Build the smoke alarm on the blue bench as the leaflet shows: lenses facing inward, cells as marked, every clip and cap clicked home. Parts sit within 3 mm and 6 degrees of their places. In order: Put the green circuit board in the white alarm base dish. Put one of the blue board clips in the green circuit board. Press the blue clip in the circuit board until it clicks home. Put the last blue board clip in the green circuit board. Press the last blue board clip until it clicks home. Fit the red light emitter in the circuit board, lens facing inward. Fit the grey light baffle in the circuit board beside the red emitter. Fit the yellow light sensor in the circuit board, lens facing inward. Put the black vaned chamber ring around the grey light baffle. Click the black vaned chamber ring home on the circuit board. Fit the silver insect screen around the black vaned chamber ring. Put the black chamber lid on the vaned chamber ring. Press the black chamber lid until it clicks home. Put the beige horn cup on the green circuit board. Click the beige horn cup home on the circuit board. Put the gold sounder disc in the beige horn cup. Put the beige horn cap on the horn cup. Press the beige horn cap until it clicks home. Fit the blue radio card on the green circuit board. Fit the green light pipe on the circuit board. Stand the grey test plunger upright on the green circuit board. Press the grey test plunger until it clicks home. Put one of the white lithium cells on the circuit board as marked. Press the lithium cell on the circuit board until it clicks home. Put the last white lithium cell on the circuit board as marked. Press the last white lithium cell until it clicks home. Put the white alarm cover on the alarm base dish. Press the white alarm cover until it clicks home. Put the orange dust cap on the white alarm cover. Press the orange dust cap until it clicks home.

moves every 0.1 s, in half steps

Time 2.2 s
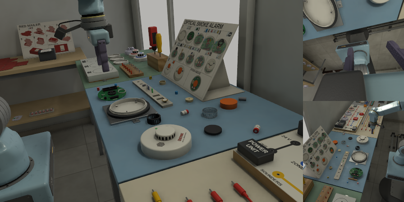C522 R457542420501600500532500405072e383462399

hold
R496504512500496500500
R492512531499492502470
R489522556498484503500
R484530577497478505500
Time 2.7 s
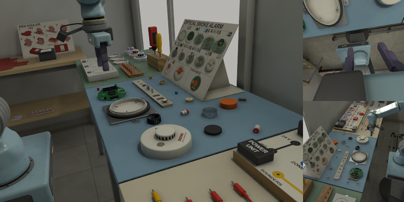C522 R455545429499600499540499408047e385462401

R479534591495476504500
R480534594496476502500
R481536595496474502500
R481536595495474504500
R479536595495474504500
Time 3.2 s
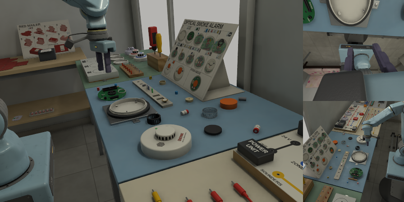C522 R450555455497600493561496421042e397464410

R481534592498474503500
R480536594498474503500
R482536593496474502500
R481536595494474501500
R482538593494474501500
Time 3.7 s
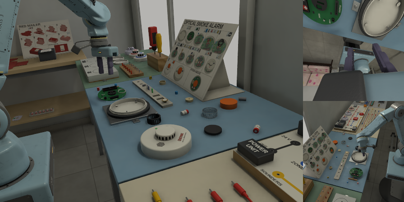C522 R445564480497599488578495438042e409471425

R481542592494474501500
R480544589496474502500
R482550583496474502500
R488556572494476501500
R489558556496480499500
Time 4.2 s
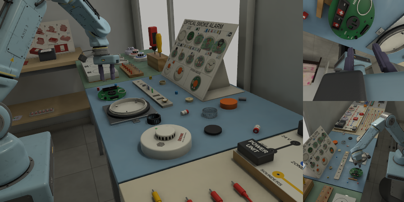C522 R440578503499598482591493459042e418483445

R493554537497484500500
R498540516499488502500
R498532506
R499520502500498500500
R500510500
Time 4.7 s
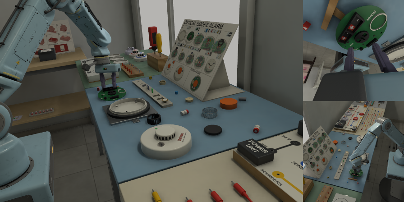C522 R440587506500598481594493466042e421489453

hold
hold
hold
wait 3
R503504502522500501500
R508508506542502503500
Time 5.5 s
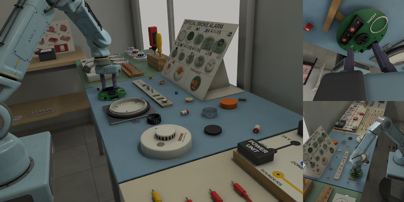C522 R440588507499600491594497465042e421488451

R509510504547502507500
R508514506543500506500
R506520502525500503500
R503524500509500501500
R502520501
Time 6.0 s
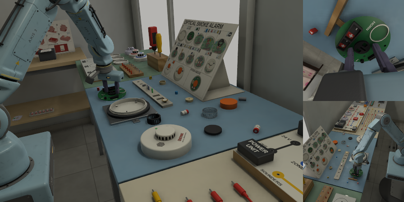C522 R442593507496599515594509466042e427486442

R503508500500500500489
hold
R500500500
hold
hold
hold
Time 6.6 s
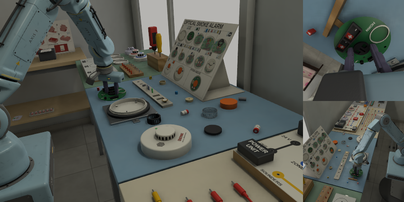C522 R442593507496599515594509466037e428487443

hold
hold
R500500500500500500492
hold
hold
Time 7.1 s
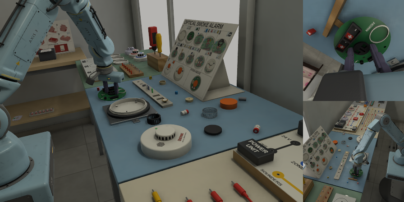C522 R442593507496599515594509466036e428487443

R501478496500488500500
R504458488498474499500
R516452464496456499500
R527458441494440498500
R535470424493434495500
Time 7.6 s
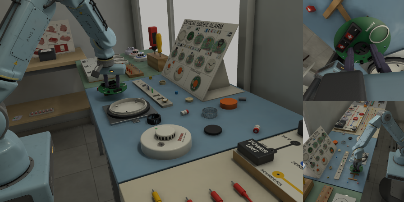C522 R444585502494599512599508490036e429483433

R537486418493434495500
R539496415493432495500
R540498413496432495500
R541496416497430493500
R541496416497432493500
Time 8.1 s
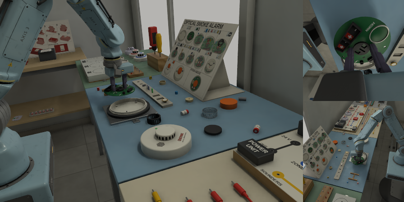C522 R456582477495600502583503556036e433480418

R541498416497432493500
R537502421500436493500
R532508434502446494500
R525514451501456496500
R515520472500470497500
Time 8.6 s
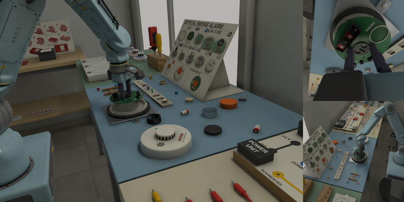C522 R465583458501600500542499591036e434479404

R505520489500484497500
R502514497
R500508500
hold
hold
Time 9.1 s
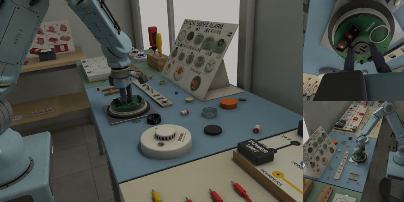C522 R466587457502600500535499593036e436480404

hold
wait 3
R500510500502500501500
R500522500
R500522500
R499514502
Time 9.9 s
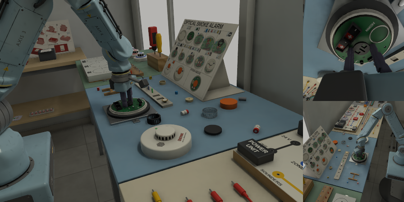C522 R466590457501600501535499594036e438482405

R500512500
R500514500
hold
R500502500
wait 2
R500502500500500500510
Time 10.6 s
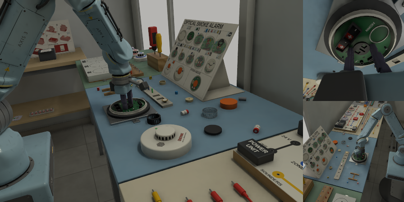C522 R466592457501600501535499593036e439483406

R500502500500500500506
hold
hold
R499492502500502500500
R498472503500510500500e488490489
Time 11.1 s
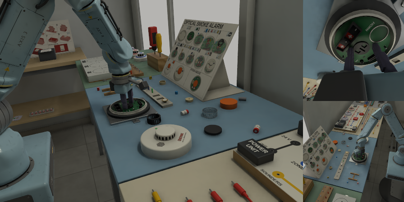C522 R465592457501600501536499593042e439483406

R495460521500526500477e480486500
R488464551500550500500
R479476578499564502500
R477490587500568500500
R479498588500568500500
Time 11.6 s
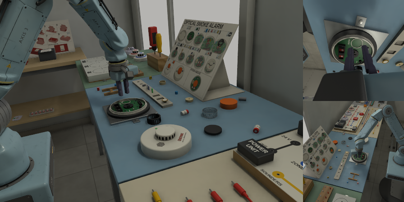C522 R461584474501600500578499563019e435481415

R479500588500568500500
R477502587500570500500
R476502589500570500500
R476502589500570500500
R479502588502570501500
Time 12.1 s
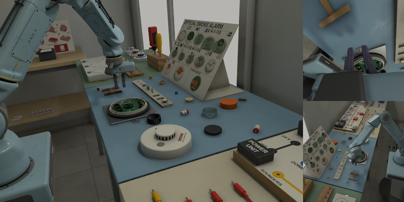C522 R455585498501600500600499503019e432485434

R479500588501568498500
R477502587501568498500
R476502589500568500500
R480502586500568500500
R478502590500570500500
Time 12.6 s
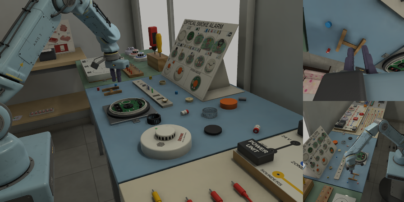C522 R449585522501600500582499442019e426493453

R478504585501566498500
R481508578501562498500
R483514562500550500500
R490518542500538500500
R495524521500524500500
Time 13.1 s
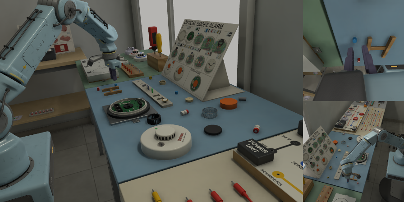C522 R445588538502600500546499411019e419503468

R500520507501512498500
R500512500
R500504500
hold
hold
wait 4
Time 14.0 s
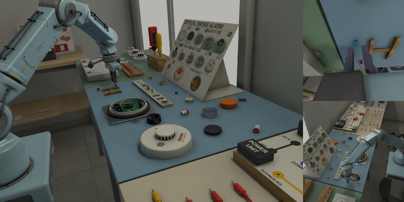C522 R445591539502600500543499410019e419504469

R500510500502500501500
R501520498
R501524498
R500520500
R500514500
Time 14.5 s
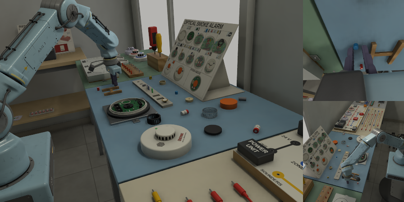C522 R445594538502600501544500410019e420506470

R501508498
hold
hold
R500500500500500500490
hold
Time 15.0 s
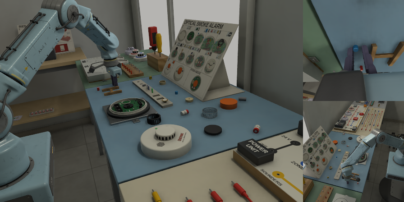C522 R445596538502600501543500410019e420506470

hold
hold
R500500500500500500496
hold
hold
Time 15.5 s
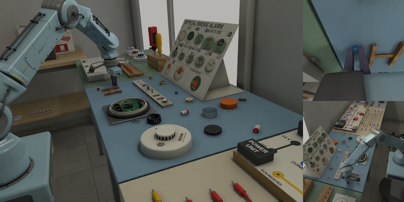C522 R445596538502600501543500410011e420506470

hold
R500478497500508500500
R503456490500520500500
R509442460500540500500
R519444425499558502500e494436444
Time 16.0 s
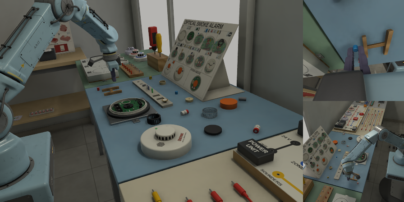C522 R446588534502600501528500404011e418500466

R525462400499564502500
R530484386499568502500
R529496383500568500500
R532496380500568500500
R532496380500568500500
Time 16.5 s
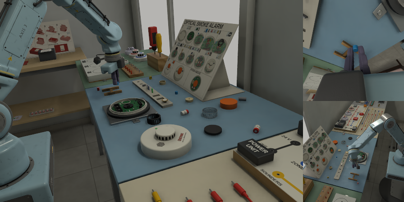C522 R454583502501600501461501408011e416484449

R532498383499568502500
R531498382499568502500
R529498383500568500500
R529496383500568500500
R531496384500566500500
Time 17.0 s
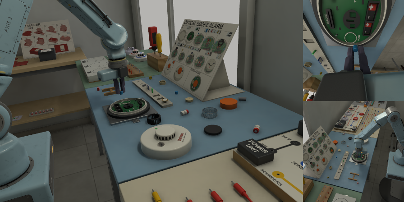C522 R463582470501600501414501450011e414476435

R530500393500560500500
R525504403500556500500
R519508425498544499500
R512514449497532500500
R507520473499520502500
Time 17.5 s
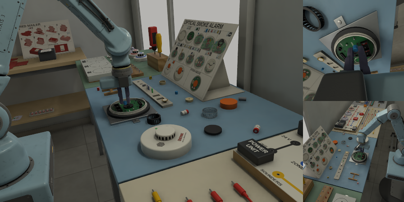C522 R468584450501600500401501488011e415474428

R504522488500512500500
R502516497
hold
R500502500
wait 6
R500508500
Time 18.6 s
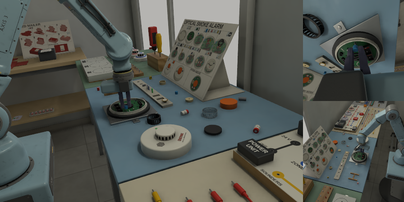C522 R468587448501600500400501493011e417475429

R502516501
R502516501500502503500
R500510500
R500510500500500500500
R500512500
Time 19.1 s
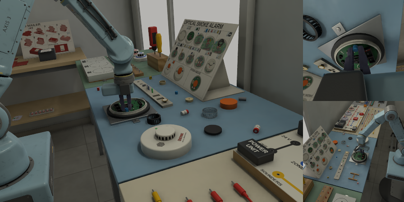C522 R468590448501600500400501493011e419476431

R500508500
hold
hold
R500502500500500500510
R500502500500500500506
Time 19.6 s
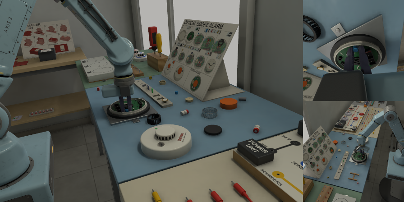C522 R468591448501600500400501493016e419477431

hold
hold
R500496500
R500486500
R502478501
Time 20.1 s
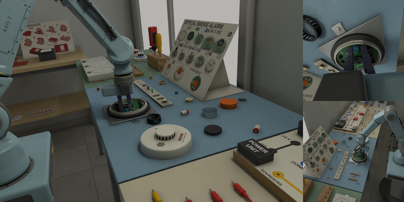C522 R468590448501600500400501493017e419476431

R498482499
R495492497
R489500495500502500500
R485502494
R486504495
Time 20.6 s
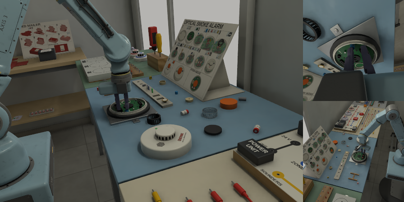C522 R466588447501600500400501494017e416475429

R494508498
R500516500
R500520500
R500526500
R500532500
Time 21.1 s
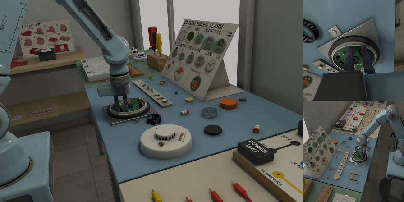C522 R466589447501600500400501494017e417475430

R500532500
R500532500499500502500
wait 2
R503510500
R507488505499492502503
R531470529497468500500
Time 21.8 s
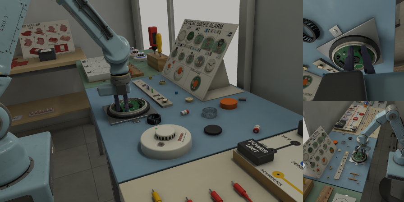C522 R466589448501600500400501492018e416475429

R560460557496444499500
R579476576496434499500e545528523
R582494581496432499500e559542530
R587500584494430498500
R588502587495430497500
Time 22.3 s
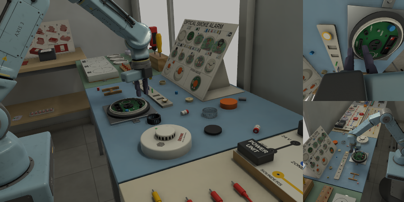C522 R486583467503600496422500437020e428484436

R585502583498432496500
R584502582499432494500
R581504580499436494500
R574506572499442494500
R560512557499452494500
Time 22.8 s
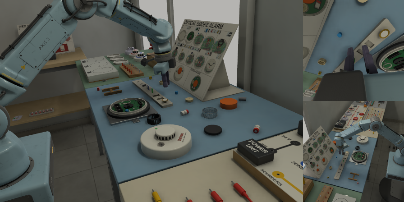C522 R506584487508600497467500406020e443501445

R543518543501462496500
R524522525500476497500
R510520510501488498500
R502516504501494498500
R502508501
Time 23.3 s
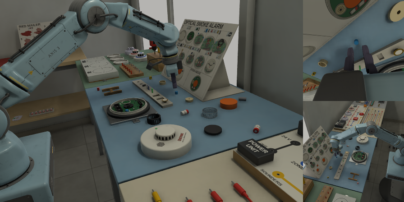C522 R514589495511599499493500400020e448510448

hold
hold
hold
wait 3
R502510497
R503520495
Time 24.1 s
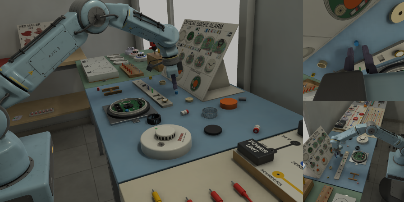C522 R515590495512599499493500400020e448510449

R502526497
R498522499
R498512499
R501504498
hold
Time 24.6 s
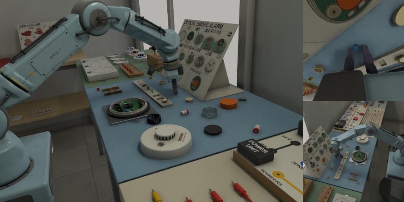C522 R515594494512599499493500400020e449512449

R500502500500500500489
hold
hold
R500498500500500500496
hold
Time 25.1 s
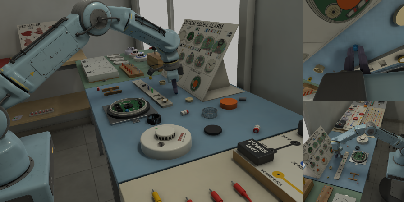C522 R515594494512599499493500400011e449512449

hold
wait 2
R498480499500496500500
R492458497500488500500
R469442485500478500500
R444444472500468500500
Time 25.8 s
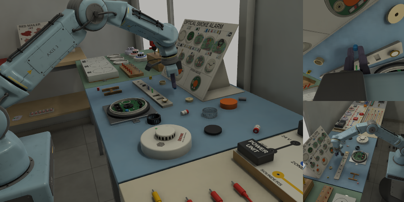C522 R512587493512599500501500400010e446506446

R422458461500464500500
R413480457499464502500
R409494455499466502500
R408496454500464500500
R412496454500466500500
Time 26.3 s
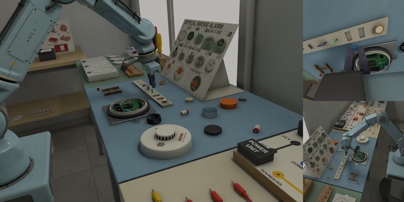C522 R489581481512599504535500406010e433486433

R419500459499468502500
R433508467499474502500e474472464
R451514475499480502500e487484476
R473520486500486500500
R486518495500492500500
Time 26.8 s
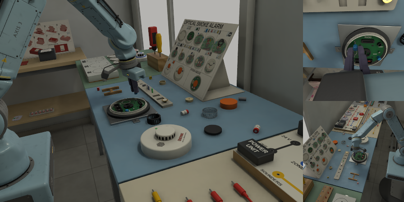C522 R474583474510599506554499416010e427479425

R497516498
R500510500
hold
hold
hold
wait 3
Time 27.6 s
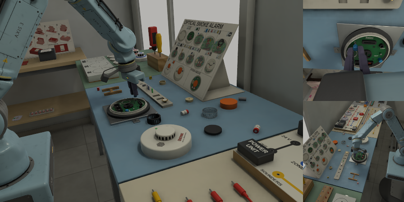C522 R473585473510599506555499417010e428479426

R500508500
R500516500
R500516500
R500512500
R500510500
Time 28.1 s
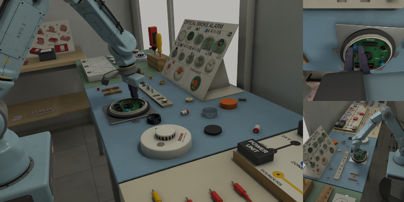C522 R473589473510599506555499417010e429480427

R500510500
R500506500
hold
hold
R500500500500500500510
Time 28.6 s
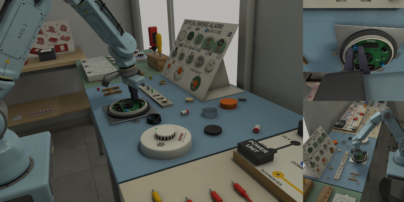C522 R473590473510599506555499417011e429481428

R500500500500500500506
hold
hold
R500498500
R500492500
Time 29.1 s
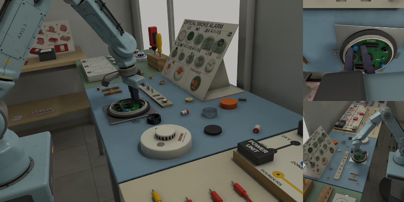C522 R473589473510599506555499417017e429481428

R500488500
R501490498500500503500
R505496496498500506500
R509500491492502511500
R511504488490502515500
